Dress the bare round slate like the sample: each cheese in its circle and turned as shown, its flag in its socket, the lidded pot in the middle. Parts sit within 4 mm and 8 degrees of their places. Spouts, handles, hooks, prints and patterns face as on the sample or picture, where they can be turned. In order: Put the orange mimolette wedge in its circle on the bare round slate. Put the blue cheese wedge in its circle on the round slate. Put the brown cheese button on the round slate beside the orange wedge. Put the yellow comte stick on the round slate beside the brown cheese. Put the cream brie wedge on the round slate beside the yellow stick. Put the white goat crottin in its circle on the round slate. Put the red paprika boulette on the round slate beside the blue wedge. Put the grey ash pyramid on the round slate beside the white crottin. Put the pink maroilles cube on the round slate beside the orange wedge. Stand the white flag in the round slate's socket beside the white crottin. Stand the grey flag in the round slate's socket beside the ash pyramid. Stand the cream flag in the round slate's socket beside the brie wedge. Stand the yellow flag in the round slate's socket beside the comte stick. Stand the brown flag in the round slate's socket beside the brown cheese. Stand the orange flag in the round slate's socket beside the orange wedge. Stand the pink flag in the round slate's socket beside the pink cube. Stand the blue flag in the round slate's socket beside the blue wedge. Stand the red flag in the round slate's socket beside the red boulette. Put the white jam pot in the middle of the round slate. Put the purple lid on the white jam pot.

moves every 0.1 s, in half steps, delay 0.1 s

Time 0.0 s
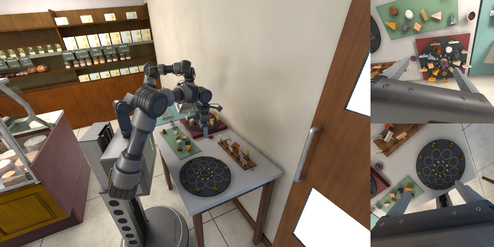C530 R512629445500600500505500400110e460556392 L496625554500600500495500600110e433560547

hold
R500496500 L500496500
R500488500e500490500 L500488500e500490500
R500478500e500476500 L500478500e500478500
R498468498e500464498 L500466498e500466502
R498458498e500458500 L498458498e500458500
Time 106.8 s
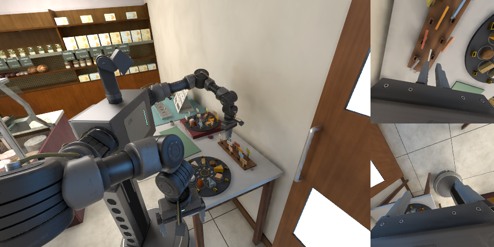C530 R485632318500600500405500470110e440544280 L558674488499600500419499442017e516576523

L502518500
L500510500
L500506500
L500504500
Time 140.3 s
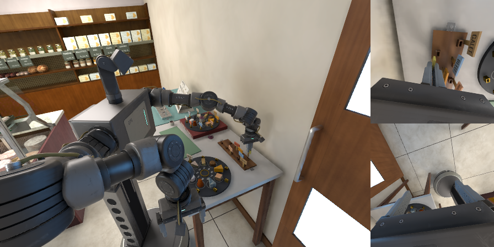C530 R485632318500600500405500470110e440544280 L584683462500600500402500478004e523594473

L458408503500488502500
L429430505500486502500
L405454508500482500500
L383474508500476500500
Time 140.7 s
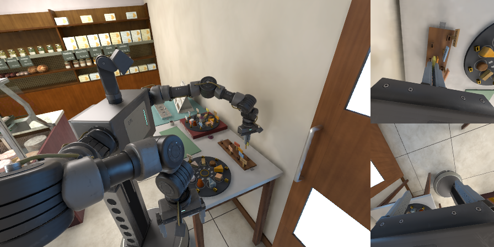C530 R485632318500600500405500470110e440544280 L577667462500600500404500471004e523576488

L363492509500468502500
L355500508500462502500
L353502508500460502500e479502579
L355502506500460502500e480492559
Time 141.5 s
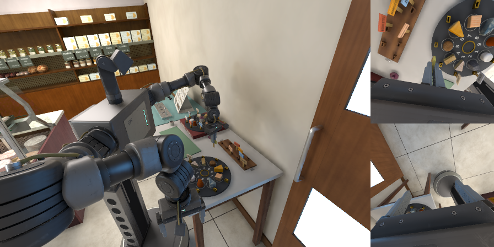C530 R485632318500600500405500470110e440544280 L521664466501600500428501431004e516569521

L435582506500486504500
L470572502500492502500
L490550499
L498530500
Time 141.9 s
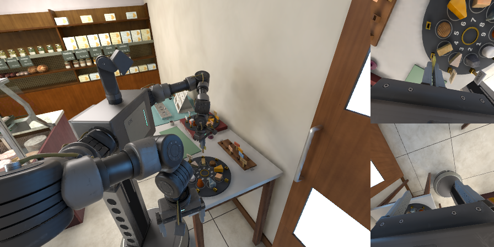C530 R485632318500600500405500470110e440544280 L510677466500600500434500425004e518581519

L498516500
L500508500e500514500
L500506500e500512502
hold
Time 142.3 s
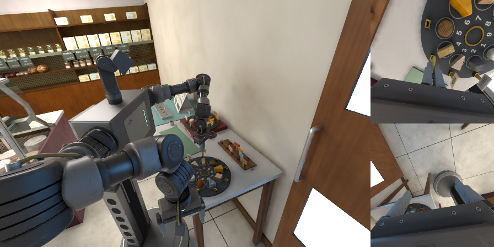C530 R485632318500600500405500470110e440544280 L510680466500600500434500425004e518583519

hold
hold
hold
L498502500
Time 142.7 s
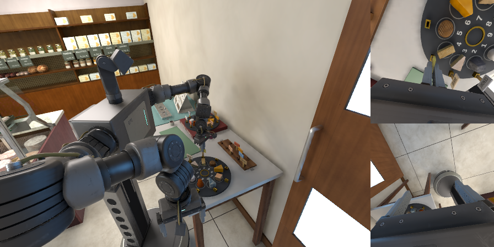C530 R485632318500600500405500470110e440544280 L510681466500600500434500425004e518584520

L500506500
L500510500
L500512502
L500512502
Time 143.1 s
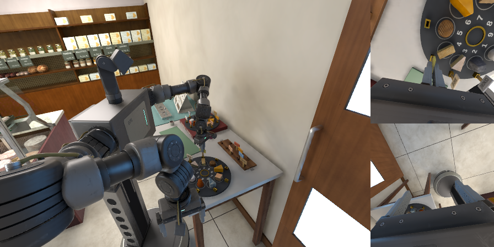C530 R485632318500600500405500470110e440544280 L510682466500600500434500425004e518584519

L500512500
L500512500
L500514500
L500512500
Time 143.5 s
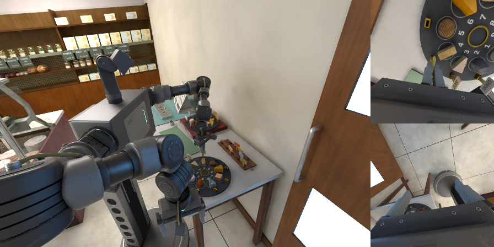C530 R485632318500600500405500470110e440544280 L510684466500600500434500425004e518586519

L500510500
hold
hold
hold
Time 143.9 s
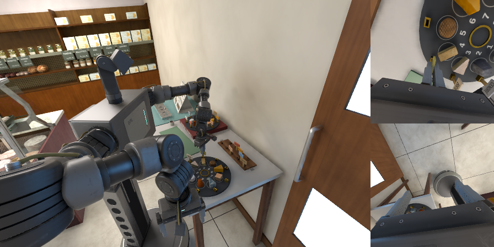C530 R485632318500600500405500470110e440544280 L510686466500600500434500425004e518588519

L500502500500500502513
hold
L500502500500500500500
hold
hold
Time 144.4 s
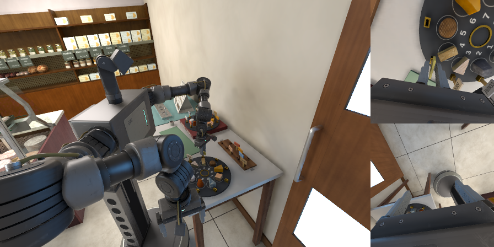C530 R485632318500600500405500470110e440544280 L510686466500600500434500425017e518588519

hold
hold
L500480500
L504460498
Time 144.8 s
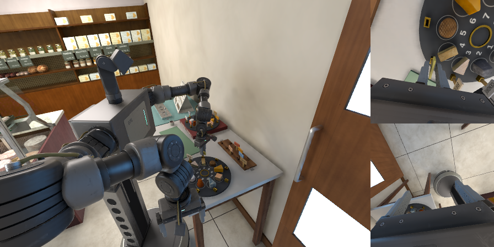C530 R485632318500600500405500470110e440544280 L510686466500600500434500425017e518588519

L525432490500504500500
L552422477500508500500
L591440460500516500500
L618474450502522500500e516470443
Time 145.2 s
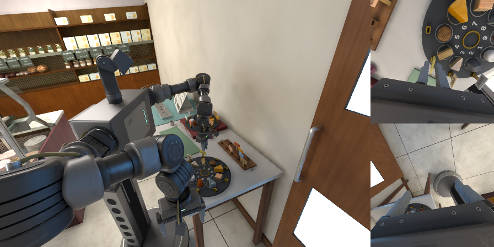C530 R485632319500600500405500470110e440544280 L517673463500600500432500427017e518578517

L634494443500528502500
L638498443500532500500
L638498441500532500500
L636500443500530498500
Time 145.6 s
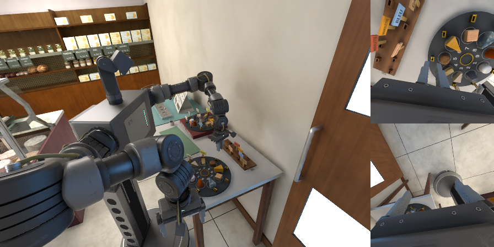C530 R485632318500600500405500470110e440544280 L540671454499600500421499439017e521576506

L630506444500524498500
L620514450500516498500e503522364
L582524465500510498500e499526396
L545532481
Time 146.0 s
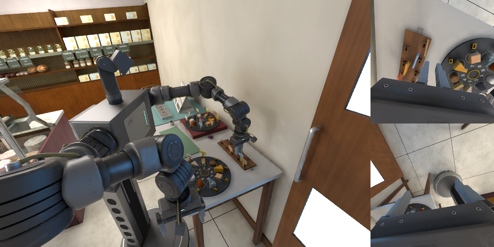C530 R485632318500600500405500470110e440544280 L567673442498600500411499454017e523580476

L514532497
L504522502
L502512504
L500508500
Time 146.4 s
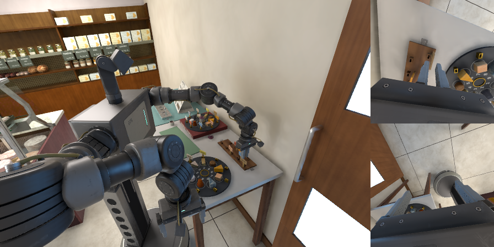C530 R485632318500600500405500470110e440544280 L571677441499600500411499455017e523584473

hold
L498502498
hold
hold
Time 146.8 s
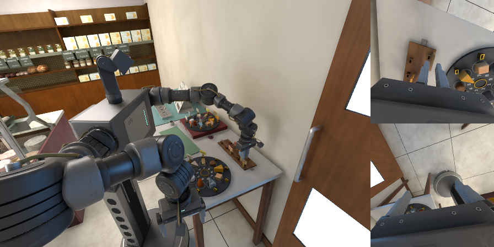C530 R485632318500600500405500470110e440544280 L571678440500600500411500455017e523584473

L500500502
hold
L500502500
L500506502
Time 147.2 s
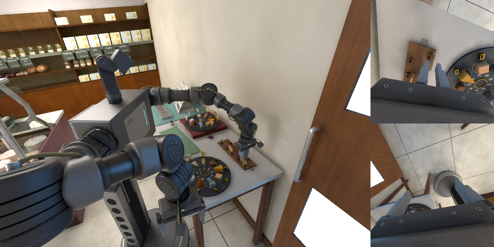C530 R485632318500600500405500470110e440544280 L571679441500600500411500455017e523584473

L500514502500502500500
L500528502
L500536502
L498534500
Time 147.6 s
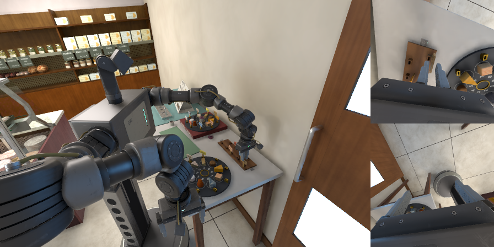C530 R485632318500600500405500470110e440544280 L571682441499600500410500456017e523587472

L500524500
L500512500
hold
hold
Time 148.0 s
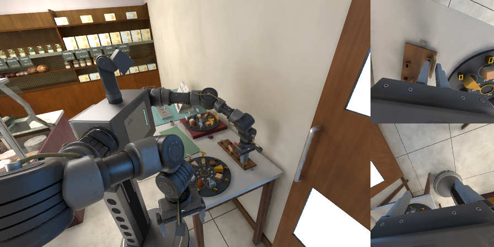C530 R485632318500600500405500470110e440544280 L571687441500600500410500456017e523590471

L500500500500500498493
hold
L500500500500500500500
L500500502500500500496
L498500502500500500497
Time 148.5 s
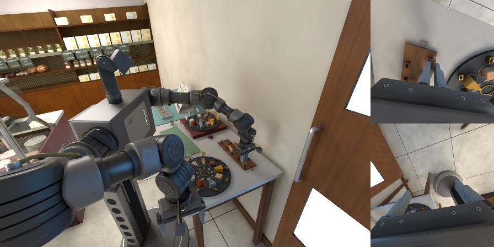C530 R485632318500600500405500470110e440544280 L571687441500600500410500456010e523590471

L500498500500500500497
L500498500
L500500500
hold
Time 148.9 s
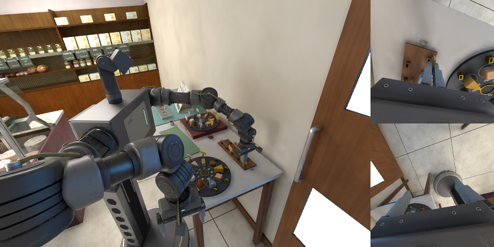C530 R485632318500600500405500470110e440544280 L571687441500600500410500456004e523590471

L500500500500500500504
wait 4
L498480500
L494460504500498500500
L465440518500492500500
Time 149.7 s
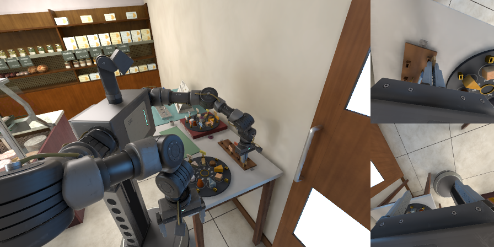C530 R485632318500600500405500470110e440544280 L570686441500600500410500456004e523589472

L428436531500484502500
L393450549500468500500
L370474558498456500500e491474636
L364498561498454502500e486496623
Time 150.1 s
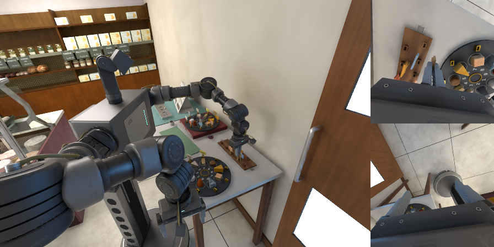C530 R485632318500600500405500470110e440544280 L559675446501600501416501446004e524579489

L374514556500460502500e484508593
L409526538500474502500
L446532522500486502500
L477526509
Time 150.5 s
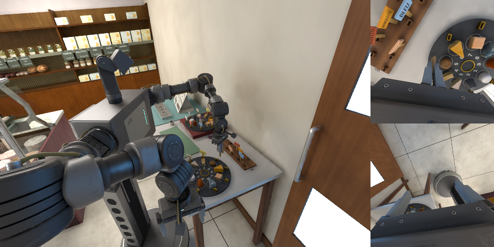C530 R485632319500600500405500470110e440544280 L535676457501600500433501426004e521580509

L490522503
L498514502
hold
L500502500
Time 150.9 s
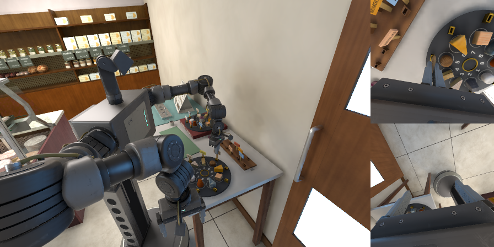C530 R485632318500600500405500470110e440544280 L532681458500600500434500425004e521583510

hold
hold
L498502500
L498506500
L498510500
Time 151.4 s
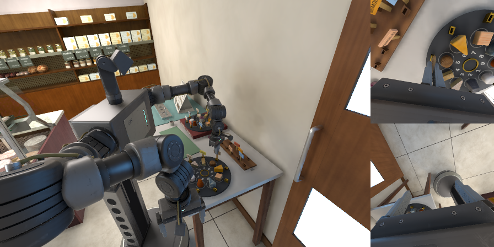C530 R485632318500600500405500470110e440544280 L532681458500600500434500425004e521583510

L498512500
L498514500
L500514502
L500514500
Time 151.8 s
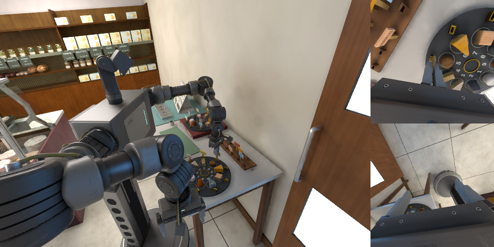C530 R485632318500600500405500470110e440544280 L532683458500600500434500425004e521585510

L500518500
L500524502
L502500500
hold
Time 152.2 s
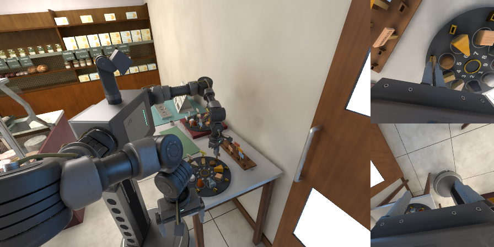C530 R484632318500600500405500470110e440544280 L532685458501600500434500425004e521586510

hold
hold
hold
hold
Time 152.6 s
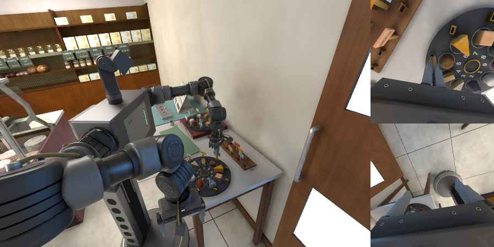C530 R485632318500600500405500470110e440544280 L532683458500600500434500425004e521585510

L500488502502500500500
L500478502
L498482500
hold
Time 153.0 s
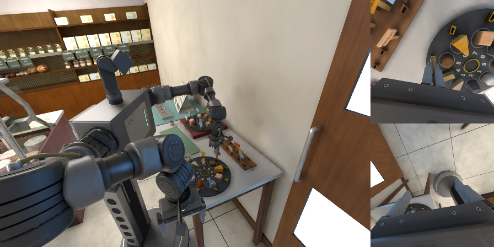C530 R485632318500600500405500470110e440544280 L532681458500600500434500425004e521583510

L498502500
L500504500
hold
hold
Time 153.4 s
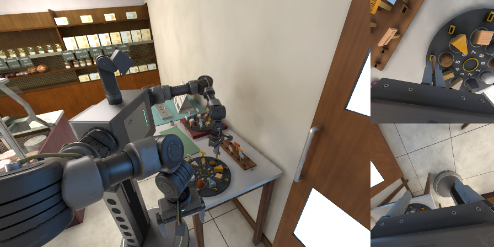C530 R485632318500600500405500470110e440544280 L532681458500600501434500425004e521583510

L500500500
hold
hold
L500502502
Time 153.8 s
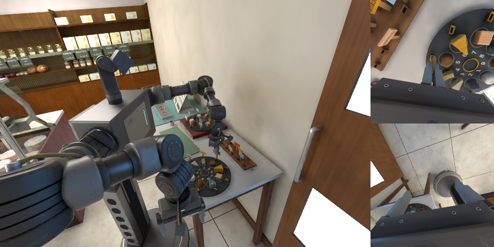C530 R485632318500600500405500470110e440544280 L532681458500600501434501425004e521583510

L500506502500498500500
L500508500
L500510500
L500512500
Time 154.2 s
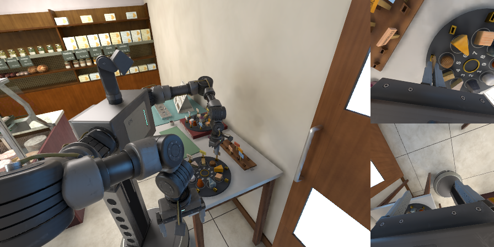C530 R485632318500600500405500470110e440544280 L532682458500600501435500424004e521584510

L500512500
L500512500
L500512500
L500512500
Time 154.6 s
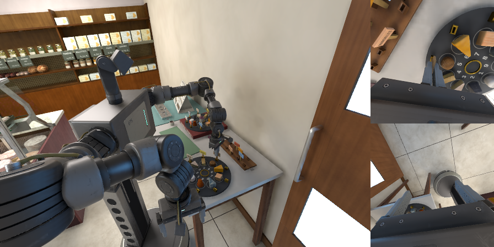C530 R485632318500600500405500470110e440544280 L532685458500600501435500424004e521586510

L500510500
hold
hold
hold
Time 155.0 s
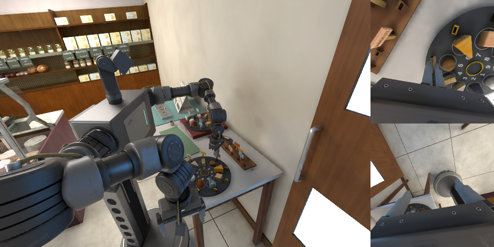C530 R485632318500600500405500470110e440544280 L532686458500600501435500424004e521587509

L500498500500500500513
hold
L500500500
hold
hold
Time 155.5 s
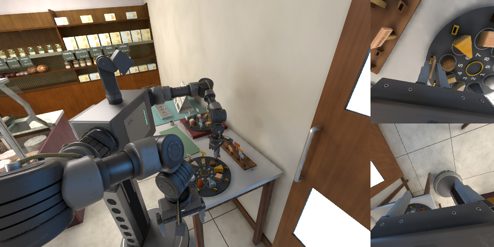C530 R485632318500600500405500470110e440544280 L532686458500600501435500424017e521587509

hold
hold
hold
hold
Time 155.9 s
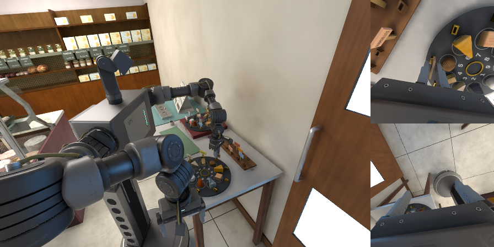C530 R485632318500600500405500470110e440544280 L532686458500600501435500424017e521587509

hold
hold
hold
hold
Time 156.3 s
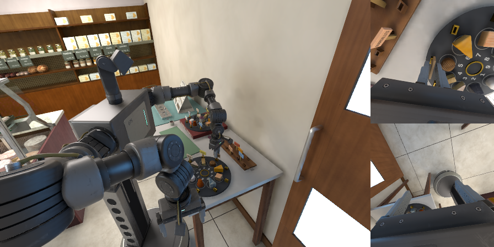C530 R485632318500600500405500470110e440544280 L532686458500600501435500424017e521587509

hold
hold
hold
hold
